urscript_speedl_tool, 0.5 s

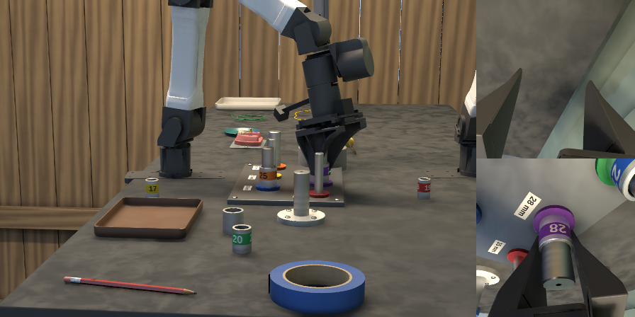R 149 306 1429, 19 96 -18, 72 -1 70, 34. L 467 237 1216, -1 100 1, 100 1 2, 75. Camera 349, 0 20 98, 100 0 0

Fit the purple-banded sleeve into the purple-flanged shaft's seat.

speedl(in_tool([-0.001, 0.000, -0.005, 0.00, 0.01, 0.00]), a=5) # right
rq_move(173) # right
speedl(in_tool([0.000, 0.000, 0.000, 0.00, 0.00, 0.00]), a=5) # left
rq_move(0) # left
